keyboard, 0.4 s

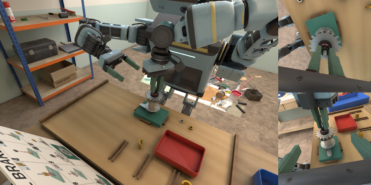R -21 297 549, 81 34 -48, -51 0 -86, 110. L 87 330 489, 0 100 1, -90 0 -45, 16. Base. Camera 495, 4 59 81, 100 -6 0

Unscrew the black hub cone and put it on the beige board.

L> f1 q2 x16
